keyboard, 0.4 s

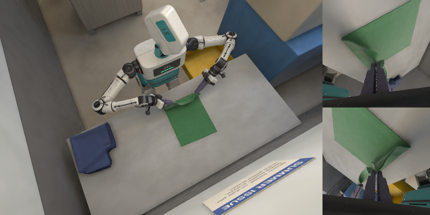R 41 1206 463, 68 70 21, -63 40 66, 6. L 234 1208 546, -53 71 -47, 24 -40 -88, 3. Base. Camera 2154, -2 94 33, 100 2 0

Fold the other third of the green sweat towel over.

R> a12 r8 w25 k3 q9 l1 z2 L> a9 r11 w24 k3 e10 l2 x3
